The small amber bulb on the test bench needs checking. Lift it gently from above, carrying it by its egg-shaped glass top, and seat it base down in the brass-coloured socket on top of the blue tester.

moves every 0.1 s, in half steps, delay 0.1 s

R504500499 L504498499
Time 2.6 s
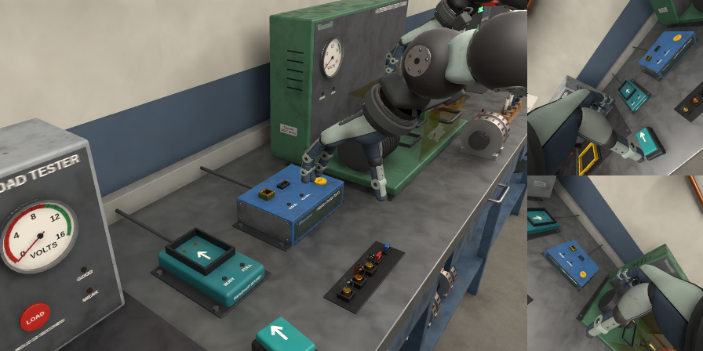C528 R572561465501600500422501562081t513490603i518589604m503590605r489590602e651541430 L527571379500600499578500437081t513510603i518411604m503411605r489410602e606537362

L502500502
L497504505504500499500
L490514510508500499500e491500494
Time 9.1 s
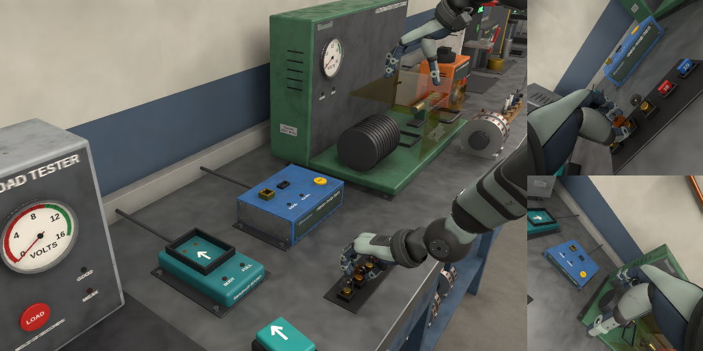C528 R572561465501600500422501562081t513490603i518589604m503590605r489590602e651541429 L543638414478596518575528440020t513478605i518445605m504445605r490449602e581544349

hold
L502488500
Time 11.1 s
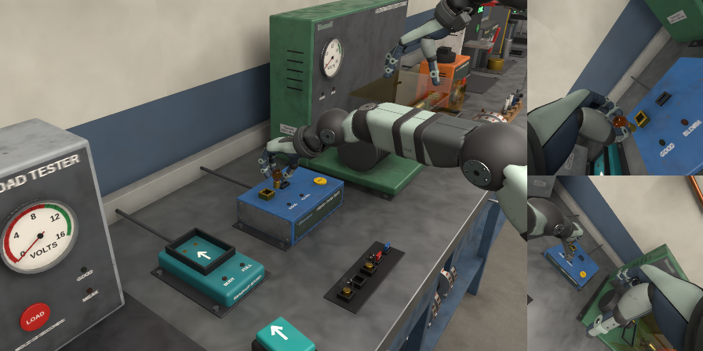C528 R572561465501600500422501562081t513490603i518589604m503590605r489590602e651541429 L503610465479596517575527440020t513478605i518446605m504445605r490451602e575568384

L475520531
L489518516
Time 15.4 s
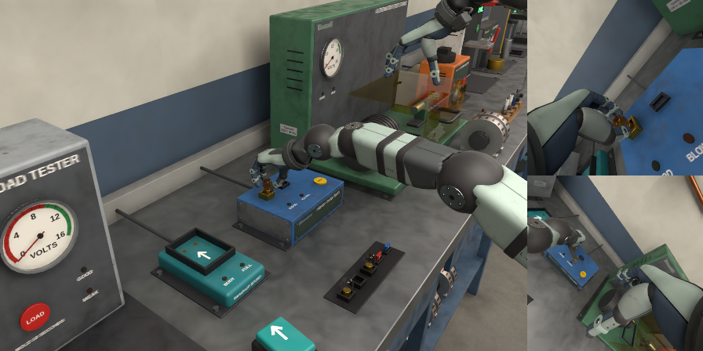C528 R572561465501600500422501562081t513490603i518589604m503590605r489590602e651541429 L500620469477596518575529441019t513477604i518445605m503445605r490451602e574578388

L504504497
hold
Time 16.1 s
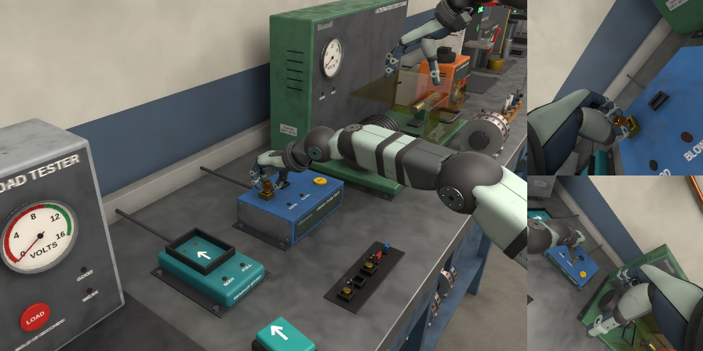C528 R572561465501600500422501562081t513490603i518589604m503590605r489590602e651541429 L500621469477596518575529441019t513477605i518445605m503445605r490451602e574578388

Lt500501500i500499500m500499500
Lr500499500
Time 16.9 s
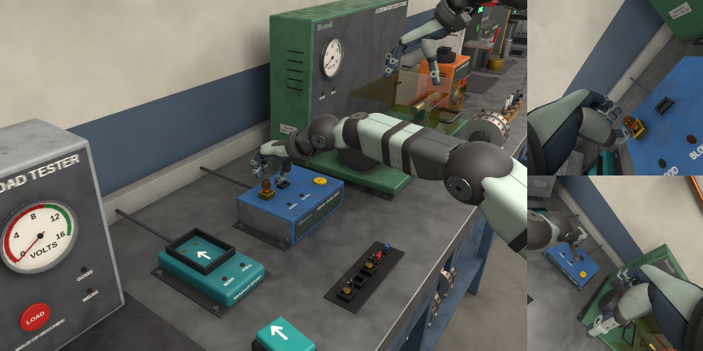C528 R572561465501600500422501562081t513490603i518589604m503590605r489590602e651541429 L504608466477596518575529441036t513485605i518436605m503436605r490439602e576570385

L530422474i500497500m500497500
L528442477
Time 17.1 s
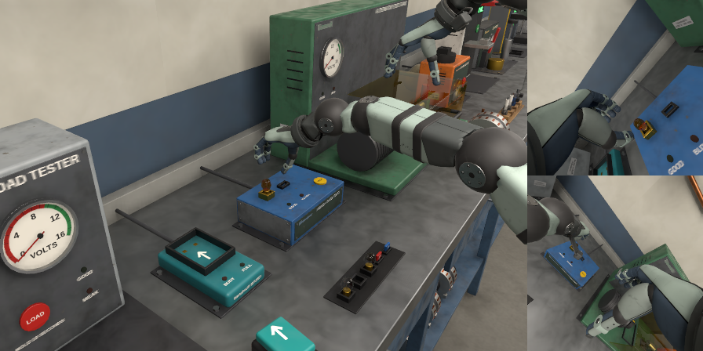C528 R572561465501600500422501562081t513490603i518589604m503590605r489590602e651541429 L506602464477596518575529441039t513487605i518435605m503434605r490435602e578564383

L521464482r500499500
L514478489
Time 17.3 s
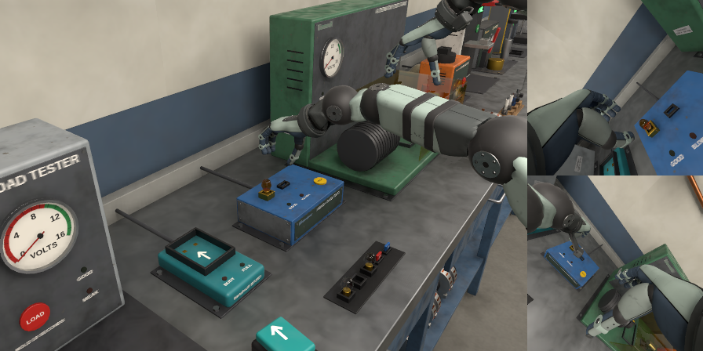C528 R572561465501600500422501562081t513490603i518589604m503590605r489590602e651541429 L508597462477596518575529441040t513487605i518435605m503434605r490434602e580560380

L507490495
L504496497
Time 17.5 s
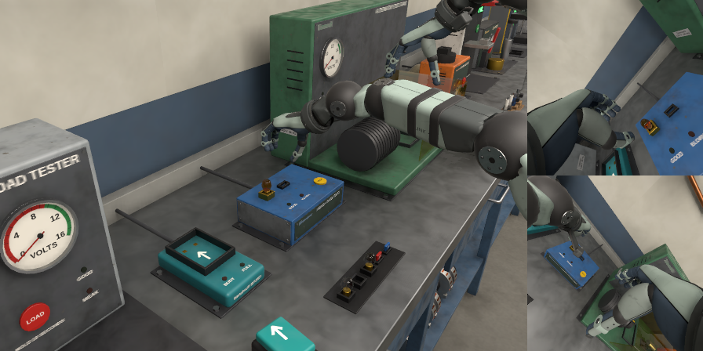C528 R572561465501600500422501562081t513490603i518589604m503590605r489590602e651541429 L509596462477596518575529441040t513487605i518435605m503434605r490434602e580559380

L504498497
hold
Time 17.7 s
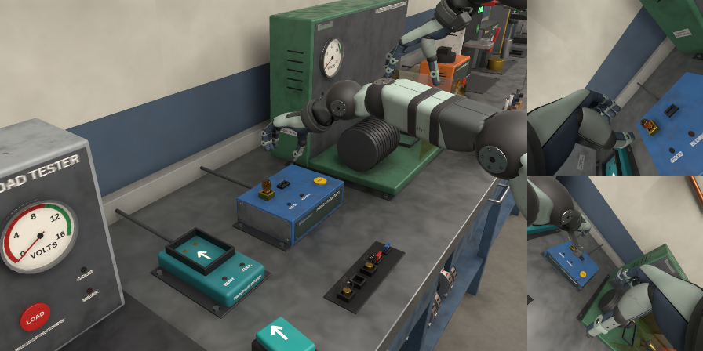C528 R572561465501600500422501562081t513490603i518589604m503590605r489590602e651541429 L509596462477596518575529441040t513487605i518435605m503434605r490434602e581559380

hold
hold
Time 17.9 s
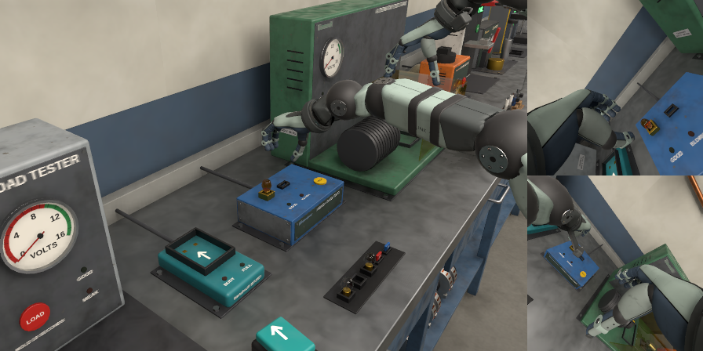C528 R572561465501600500422501562081t513490603i518589604m503590605r489590602e651541429 L509596462477596518575529441040t513487605i518435605m503434605r490434602e581559380

hold
hold
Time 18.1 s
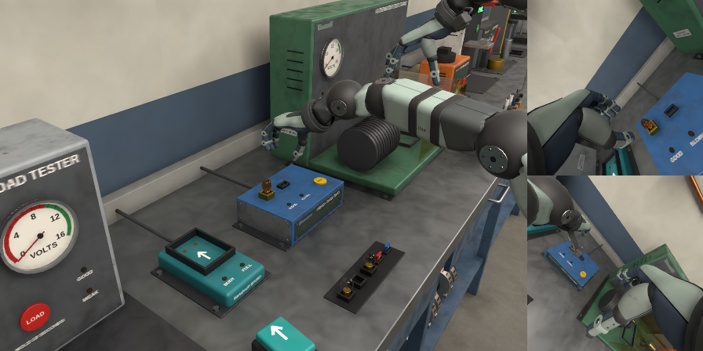C528 R572561465501600500422501562081t513490603i518589604m503590605r489590602e651541429 L509596462477596518575529441040t513487605i518435605m503434605r490434602e581559380

hold
hold
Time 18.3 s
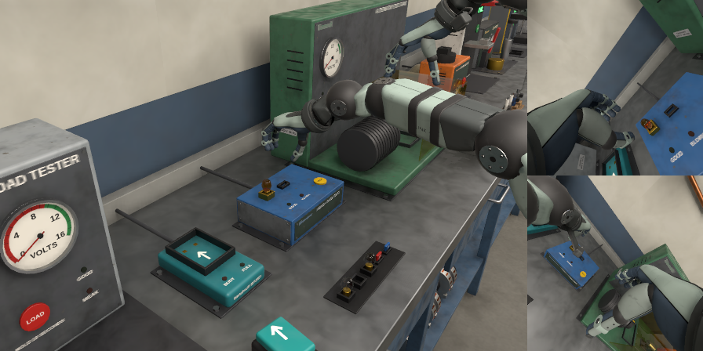C528 R572561465501600500422501562081t513490603i518589604m503590605r489590602e651541429 L509596462477596518575529441040t513487605i518435605m503434605r490434602e581559380

hold
hold
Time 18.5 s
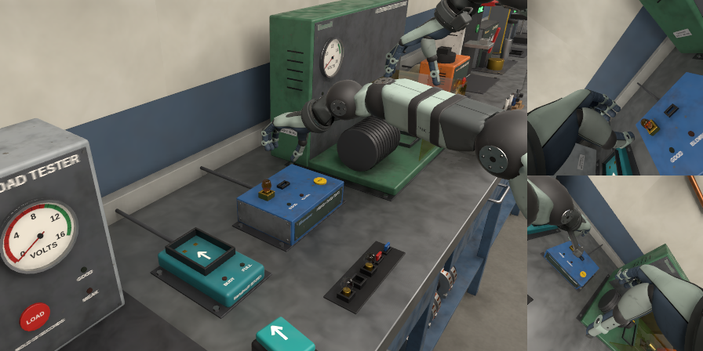C528 R572561465501600500422501562081t513490603i518589604m503590605r489590602e651541429 L509596462477596518575529441040t513487605i518435605m503434605r490434602e581559380

done
